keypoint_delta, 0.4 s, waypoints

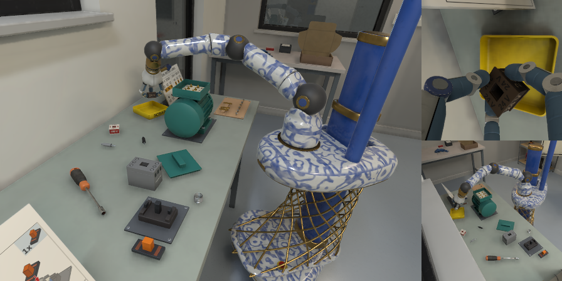R -253 431 1172, -18 85 50, 27 53 -80, 28, tips 0 -11 146, 22 13 146, -25 15 146. Base. Camera 536, 3 50 87, 100 -6 0

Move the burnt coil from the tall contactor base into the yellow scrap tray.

R498532512503508489495492512t501507497i481494492m518493493 B500500500
